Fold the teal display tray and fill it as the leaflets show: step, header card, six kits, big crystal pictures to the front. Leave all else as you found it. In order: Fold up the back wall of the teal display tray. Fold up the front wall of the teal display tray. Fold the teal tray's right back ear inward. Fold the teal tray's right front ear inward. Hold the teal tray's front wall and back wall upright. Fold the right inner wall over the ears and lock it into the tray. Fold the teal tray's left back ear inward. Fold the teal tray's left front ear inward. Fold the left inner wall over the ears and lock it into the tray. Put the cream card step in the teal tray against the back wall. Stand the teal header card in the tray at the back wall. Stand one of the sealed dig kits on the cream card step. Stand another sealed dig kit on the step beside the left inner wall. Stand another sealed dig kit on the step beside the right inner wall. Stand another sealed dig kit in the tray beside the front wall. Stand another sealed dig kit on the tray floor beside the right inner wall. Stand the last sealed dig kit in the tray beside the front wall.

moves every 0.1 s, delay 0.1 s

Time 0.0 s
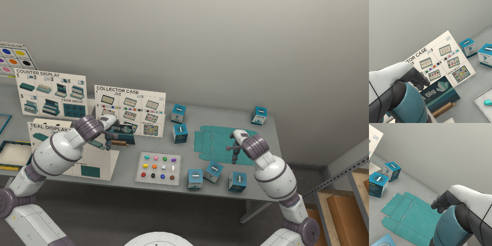C555 R585746389500600500510500600119t521486652i530630654m506630655e651757298 L433746400500600500490500401119t522514652i530370654m506370654e349750318

hold
R500498500 L500498500
R500495500e501493498 L500495500e502501502
R500489499e501487497 L500490499e504500504
R500484499e502481496 L500485499e505495504
R500481499e501478497 L500480499e505491504
R500476500e500476497 L500476500e506488505
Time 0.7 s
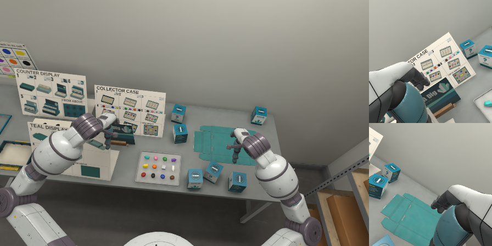C555 R585742389500600500509500600119t521486652i530630654m506630655e652753297 L433742400500600500489500401119t522514652i530370654m506370654e351749319

R500472500501500500500e499473498 L500472500e507485505
R500472500e500472497 L500473500500500500500e506482504
R500476500e500474497 L500475500e504482502
R501478500e500476497 L500478500e503483501
R500478500e499477498 L500478500e504482501
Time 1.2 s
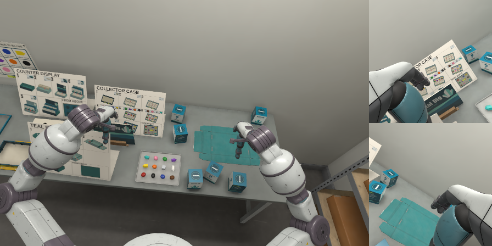C555 R585729389500600501510499600119t521486652i530630654m506630655e651739296 L433729400500600500489500401119t522514652i530370654m506370654e354741321

R500477500e500476497 L500477500e503481501
R500478500e500476498 L500477500501500500500e503482500
R500478500e500478497 L500479500e503483500
R500477499e499476497 L500478500e503481500
R500475500e500474497 L500475500e503478500
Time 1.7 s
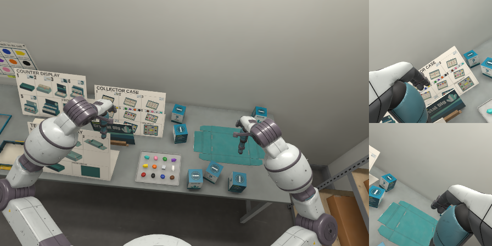C555 R585717389500600501510499600119t521486652i530630654m506630655e651728295 L433717400500600501489501401119t522514652i530370654m506370654e355732321

R500478500e500475496 L500477499e503479500
R500478499e500476496 L500478499e503480500
R500479499e500477496 L500480500e503481499
R500479500e500477495 L500479500e502480498
R500478500501500500500e499475495 L500478500e503479498
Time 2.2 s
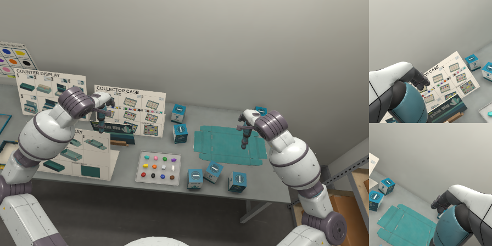C555 R585706389500600501510499600119t521486652i530630654m506630655e651715294 L433705400500600501489501401119t522514652i530370654m506370654e357722321

R500474500e499472494 L500474499e503476497
R500473499e499470494 L500473499e503475497
R500476499e499472493 L500476499501500500500e502476495
R500477499e499472493 L500477499e503477495
R500478500e499473492 L500478500e503477494
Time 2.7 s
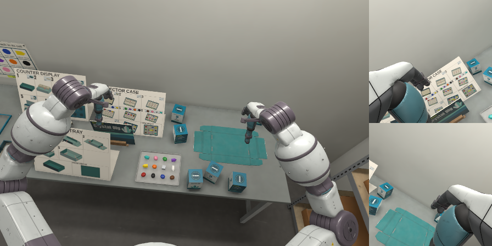C555 R585693389500600502510498600119t521486652i530630654m506630655e650701291 L433693399500600501489501401119t522514652i530370654m506370654e358710319

R499476500e498471492 L500476500e505476495
R500478500e498471491 L500478500e505477494
R500479500e498472490 L500479500e505477493
R500482500e497473489 L500482500e506479492
R500485500e496474488 L500485501e506480491
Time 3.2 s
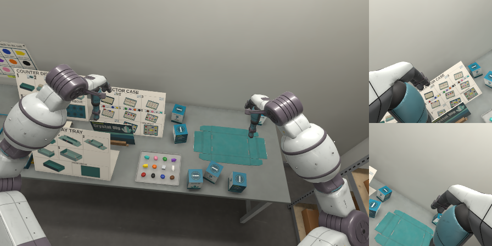C555 R585682389500600502510498600119t521486652i530630654m506630655e649687287 L433682399500600502489502401119t522514652i530370654m506370654e360699316

R500490501500500500500e496476487 L501490501499500500500e507482490
R500498502499500500500e497485491 L500498502e506491493
R500503503e498494496 L500503503499500500500e506500498
R500507503499500500500 L500506503e504506502
hold
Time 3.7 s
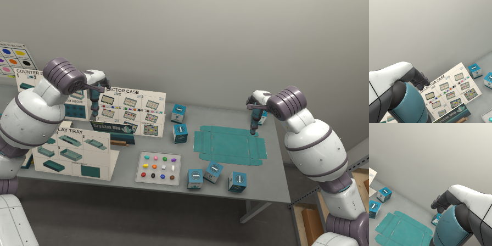C555 R585679389500600500510500600119t521486652i530630654m506630655e646677282 L433678400500600500489500401119t522514652i530370654m506370654e363693312

L500495500
hold
hold
hold
R500498500500500501500
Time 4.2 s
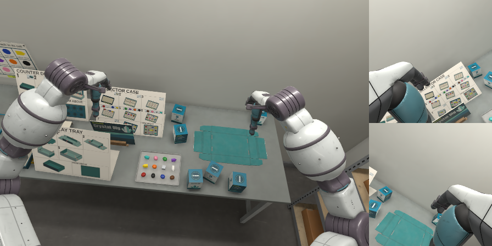C555 R585679389500600500509500600119t521486652i530630654m506630655e646678283 L433679400500600500489500401119t522514652i530370654m506370654e363694313

R499500500
R497500499499500503500
R494500497499499504500e503498497
R492500496499499506500e504497496
R491501494499499507500e505497494
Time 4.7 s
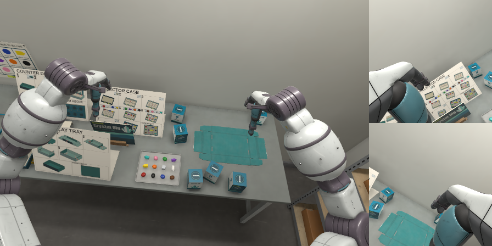C555 R584680389496600500509501600119t521486652i530630654m506630655e647678282 L433679400500600500489500401119t522514652i530370654m506370654e363694313

R489502494498500510500e505499494
R487502493497500511500e505498493
R485503493497500513500e505499493
R483500491496500514500e506498491
R482500489495500516500e507498490
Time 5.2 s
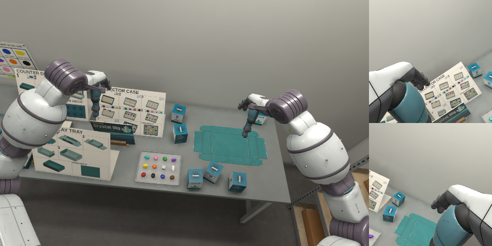C555 R577681387480598497508505600119t521486652i530630654m506630655e649677279 L433679400500600500489500401119t522514652i530370654m506370654e363694313

R481498488495500517500e508498490
R481497487494501519500e509499488
R481496486493502520500e509499487
R481491486492503522500e509497486
R481489485490504524500e509497486
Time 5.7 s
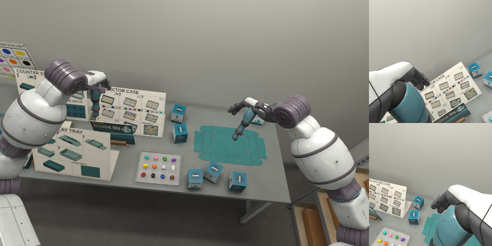C555 R565679381451587491506514599119t521486652i530630654m506630655e652676273 L433679400500600500489500401119t522514652i530370654m506370654e363694313

R482486485488505526500e510498485
R483482486488505527500e510498484
R486479487487506528500e510498483
R489476488485508529500e510498482
R494473491483509530500e510498481
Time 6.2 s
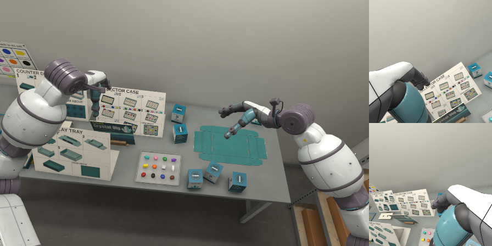C555 R555671374418555484504532595119t521486652i530630654m506630655e656675266 L433679400500600500489500401119t522514652i530370654m506370654e363694313

R498471494481510531500e510499480
R504469498480511532500e510499479
R509469501479512532500e510499479
R516469505477512533500e510499478
R522470509476513534500e509499478
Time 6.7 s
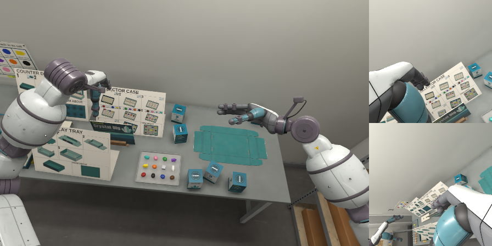C555 R554653372400499493494558581119t521486652i530630654m506630655e661674256 L433679400500600500489500401119t522514652i530370654m506370654e363694313

R527470513475513535500e509499478
R531475516473514535500e508499479
R534479519471513536500e507500482
R535480521469512538500e505499485
R532486522467511539500e504499488
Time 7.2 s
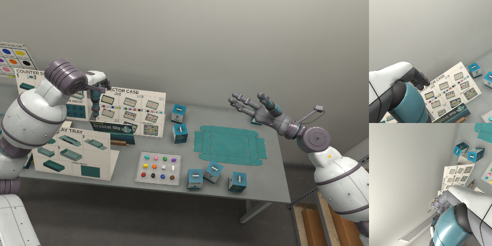C555 R569637380422444527466574558119t521486652i530630654m506630655e664673245 L433679400500600500489500401119t522514652i530370654m506370654e363694313

R527490521465509540500e502499493
R521495521463507542500e501499498
R514499520462504543500e499499503 L500500500
R506505518462503543500e498498506
R502509515462502542500
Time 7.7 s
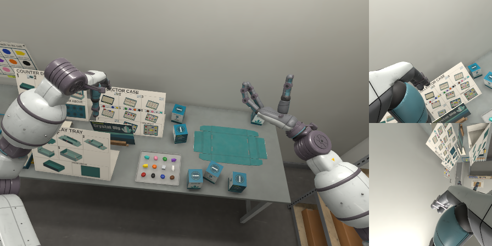C555 R585633391479434572420554526119t521486652i530630654m506630654e665673243 L433679400500600500489500401119t522514652i530370654m506370654e363694313

R499517512461502541500
R499521509462503538500
R502524506464505534500
R506530502466507530500
R511533499467509526500
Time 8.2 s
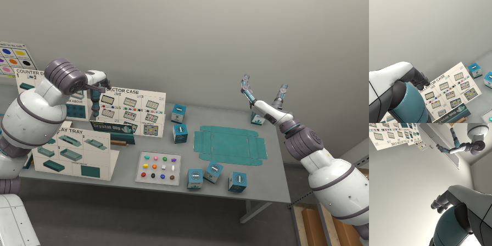C555 R588643398516487598401496516119t521486652i530630654m506630654e664670246 L433679400500600500489500401119t522514652i530370654m506370654e363693313

R515534495468510522500e501486495
R518534491470510518500e502483491
R518533487472510515500e502484490
R516531483473510513500e502488491
R515529481474510512500e502489491
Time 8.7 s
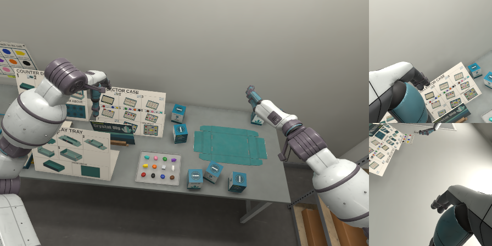C555 R595663394526544586414471541119t521486652i530630654m506630655e664664242 L433679400500600500489500401119t522514652i530370654m506370654e363693313

R513529479475509511500e502493492
R511525477477508510500e502493491
R509525474478507510500e501491491
R507521473479507509500e501492492
R505517473480506509500e501492492
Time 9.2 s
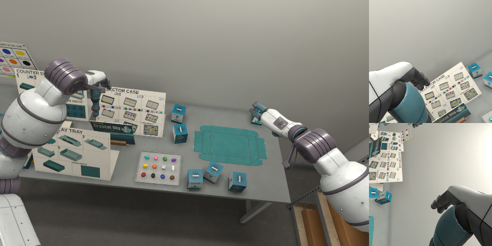C555 R601679381523579557428474565119t521486652i530630654m506630654e665660238 L433679400500600500489500401119t522514652i530370654m506370654e363694313

R504517473480505508500e501495494
R503514474482505507500e501496494
R502512475483505506500e501495494
R501510476484504506500e501495494
R500507478486503506500
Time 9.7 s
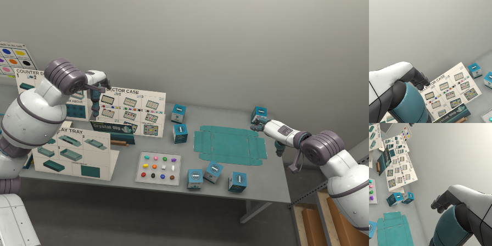C555 R601688366513595528438486577119t521486652i530630654m506630654e665658234 L433679400500600500489500401119t522514652i530370654m506370654e363694313

R500506479487503505500
R499506481489502504500e500499498
R499503484490502504500e501496495
R499502487492501503500
R500503489493501502500
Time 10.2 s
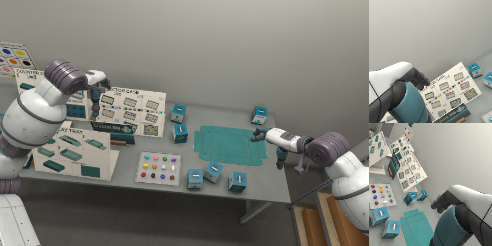C555 R600691355504600508443495582119t521486652i530630654m506630654e665657231 L433678400500600500489500401119t522514652i530370654m506370654e363693313

R499502491495501502500
R499501494496501502500
R500500497
hold
hold
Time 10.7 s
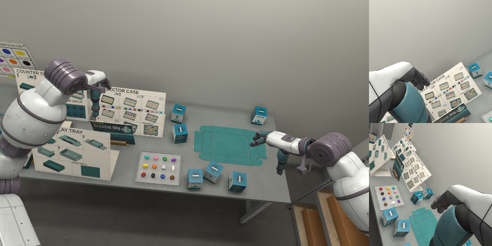C555 R599691351500600500444500583119t521486652i530630654m506630654e665657230 L433679400500600500489500401119t522514652i530370654m506370654e363693313

hold
B501499500
B505495500
B510490501
B516484502
R503503503 B521478502
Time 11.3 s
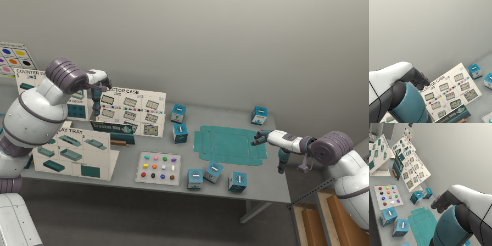C555 R601691352500600501444500583119t521486652i530630654m506630654e667657232 L435678401500600500490500401119t522514652i530370654m506370654e365693314

B526474502
B530470503
B533467503
B535464504
B537462504
